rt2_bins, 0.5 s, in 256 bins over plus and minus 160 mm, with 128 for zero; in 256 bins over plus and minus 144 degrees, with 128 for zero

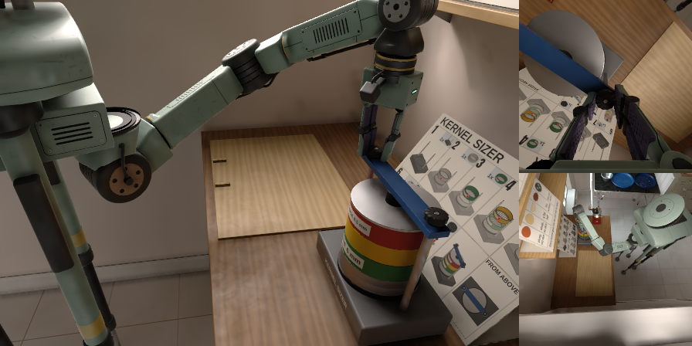R 662 -270 280, 0 0 -100, -28 96 0, 29. Base. Camera 176 -667 593, 42 73 -54, 87 -49 1

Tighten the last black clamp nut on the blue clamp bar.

0 128 128 128 128 128 128 138 128 128 128
